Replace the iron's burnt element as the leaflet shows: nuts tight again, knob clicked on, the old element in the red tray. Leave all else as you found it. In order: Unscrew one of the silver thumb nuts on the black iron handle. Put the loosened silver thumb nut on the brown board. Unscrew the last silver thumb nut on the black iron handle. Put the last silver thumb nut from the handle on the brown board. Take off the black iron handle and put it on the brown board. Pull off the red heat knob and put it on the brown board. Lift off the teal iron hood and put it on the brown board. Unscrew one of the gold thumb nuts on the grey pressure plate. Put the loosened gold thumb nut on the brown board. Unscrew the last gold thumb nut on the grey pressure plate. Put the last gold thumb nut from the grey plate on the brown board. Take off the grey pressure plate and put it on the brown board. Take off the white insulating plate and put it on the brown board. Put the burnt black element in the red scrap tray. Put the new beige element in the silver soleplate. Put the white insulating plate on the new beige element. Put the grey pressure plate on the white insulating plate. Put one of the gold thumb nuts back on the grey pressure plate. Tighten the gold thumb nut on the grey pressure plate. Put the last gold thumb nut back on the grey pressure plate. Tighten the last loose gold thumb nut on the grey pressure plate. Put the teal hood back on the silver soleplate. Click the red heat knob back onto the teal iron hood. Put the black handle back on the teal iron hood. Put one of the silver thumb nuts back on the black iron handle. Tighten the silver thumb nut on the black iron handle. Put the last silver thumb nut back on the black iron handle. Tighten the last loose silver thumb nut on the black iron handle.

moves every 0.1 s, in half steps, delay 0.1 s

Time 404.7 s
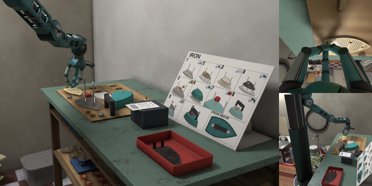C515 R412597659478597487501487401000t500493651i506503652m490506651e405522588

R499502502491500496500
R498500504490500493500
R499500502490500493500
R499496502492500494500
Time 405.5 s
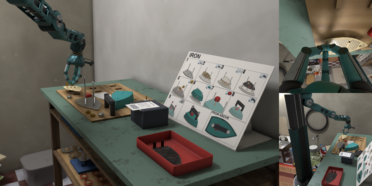C515 R412593659483596477500477403000t500493652i506503652m490506651e404513595

R501472498i475484479m522486484
Ri475484479m522486484
Ri475484479m522486484
Ri475484479m522486484
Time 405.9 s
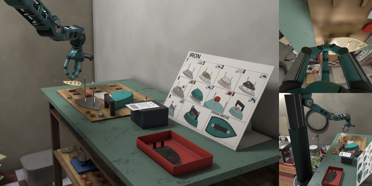C515 R412587659483596478500477403000t500493651i506503652m490506651e403518592

Ri475484479m522486484
Ri475484479m522486484
Ri476484479m522486484
Ri476484478m522486484
Ri476484478m521486484
R501486498i476484478m521486484
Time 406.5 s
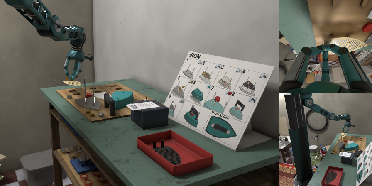C515 R412587659483596477500477403000t500493651i506503652m490506651e403517592

R503452493501500498500i476484479m521486484
R513426475i476483479m521486484
R526418450503500499500t500522486i474482477m523485483
R541432428t500525483i471481473m526483479
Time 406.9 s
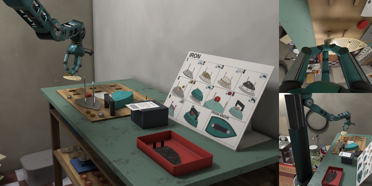C515 R413578657484596478500478402000t500493651i506504652m490506651e403522589

R548452412502500501500t500527480i468479468m529481475
R554470404500500500500t500528479i467479466m530481473
R555480400500500500500i467479466m530481473
R555484400500500500500i467478466m529481474
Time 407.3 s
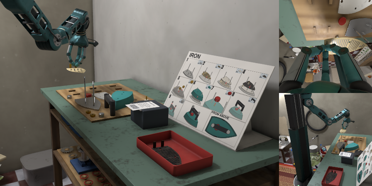C515 R422566640484597481499481402000t500493651i506503651m491505650e407532578

R555484400500500500500i467478466m529481474
R554490404500500500500i467478466m529481474
R550500413500500500500i467478466m529481474
R540516430500500500500i467478466m529481475
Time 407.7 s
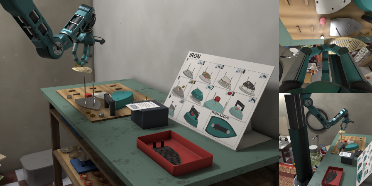C515 R433561620484597483498483402000t500494651i506503651m491505650e411538566

R526534457i467478466m529482475
R512538477t501526482i469479469m526483478
Rt501520487i475482477m520486485
R501510498i476482478m519487486
